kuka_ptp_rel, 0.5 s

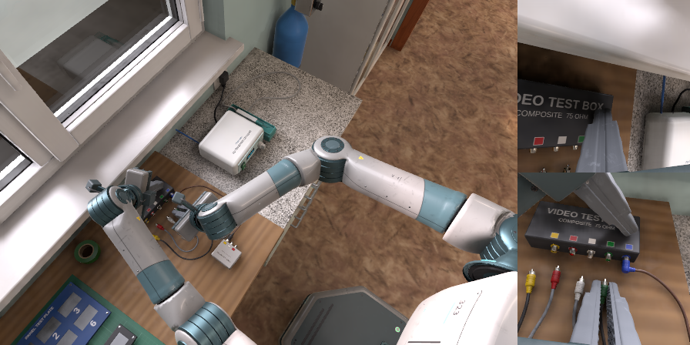R joints 74 6 -80 83 -144 85 74, 765 60 17, 62 0 -79, 1 -100 1, 9. L joints 67 3 -23 46 -128 85 41, 859 43 45, 23 -54 -81, 30 -75 59, 0. Torso joints 597. Base. Camera 414 220 936, 24 -39 -89, -80 -60 5

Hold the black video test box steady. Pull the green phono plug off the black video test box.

R: PTP_REL {A1 -0.05, A2 0.16, A3 0.23, A4 0.16, A5 0.20, A6 -0.14, A7 0.06}
R: GRIP(24.2)
L: GRIP(0.2)
